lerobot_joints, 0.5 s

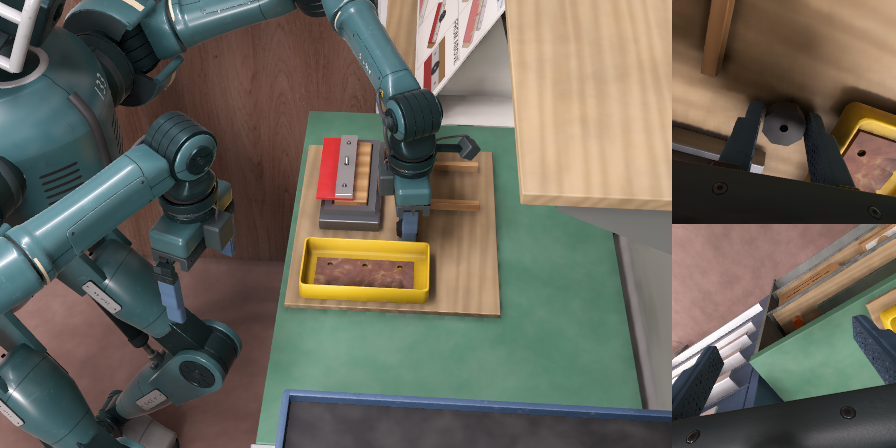R joints 121 39 -94 106 -62 98 -112, 392 -141 162, 0 0 -100, 0 100 0, 110. L joints 111 29 -116 78 -68 80 69, 542 175 25, -1 0 -100, 45 -90 0, 36. Torso joints 252. Base. Camera 895 -820 1049, -31 65 -69, 91 41 -2
{"right_j1.pos": 121.1, "right_j2.pos": 39.3, "right_j3.pos": -93.7, "right_j4.pos": 106.5, "right_j5.pos": -62.3, "right_j6.pos": 98.4, "right_j7.pos": -111.5, "right_grip.pos": 100, "left_j1.pos": 111.2, "left_j2.pos": 29.0, "left_j3.pos": -116.0, "left_j4.pos": 78.3, "left_j5.pos": -68.2, "left_j6.pos": 79.8, "left_j7.pos": 69.4, "left_grip.pos": 32, "t1.pos": 252.3, "forward.pos": 0.0, "left.pos": 0.0, "turn_left.pos": 0.0}

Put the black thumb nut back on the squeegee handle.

{"right_j1.pos": 121.1, "right_j2.pos": 39.3, "right_j3.pos": -93.7, "right_j4.pos": 106.6, "right_j5.pos": -62.3, "right_j6.pos": 98.4, "right_j7.pos": -111.5, "right_grip.pos": 100, "left_j1.pos": 112.8, "left_j2.pos": 29.0, "left_j3.pos": -115.2, "left_j4.pos": 77.7, "left_j5.pos": -67.3, "left_j6.pos": 81.8, "left_j7.pos": 69.3, "left_grip.pos": 0, "t1.pos": 252.3, "forward.pos": -0.1, "left.pos": 0.1, "turn_left.pos": 0.0}
